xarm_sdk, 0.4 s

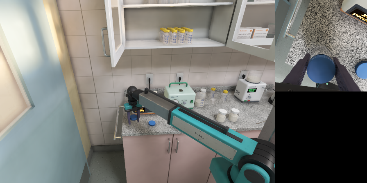R 534 -553 49, 0 0 -100, -95 -30 0, 60. Camera 524 361 804, -2 -88 -47, -100 4 -2
arm.set_servo_cartesian([534.4, -552.9, 48.9, 179.8, 0.1, -72.6])
arm.set_gripper_position(396)

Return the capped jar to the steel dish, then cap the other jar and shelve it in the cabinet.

arm.set_servo_cartesian([534.0, -552.9, 70.4, 179.7, 0.1, -72.6])
arm.set_gripper_position(345)
